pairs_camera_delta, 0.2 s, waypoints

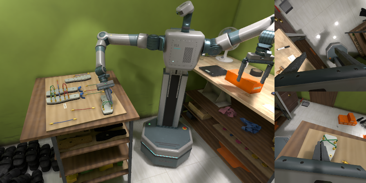R -199 87 1359, 31 95 -5, -85 26 -45, 3. L 691 -68 1090, -5 86 51, -99 -10 8, 128. Base. Camera 833, 4 -86 -51

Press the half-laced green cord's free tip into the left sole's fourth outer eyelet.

R: position x=-1 y=+4 z=+3 rotation rx=+0.5 ry=+0.0 rz=+0.0 grip=+16 | L: position x=-1 y=+0 z=+0 | base forward=+0 left=+0 turn_left=+0.0
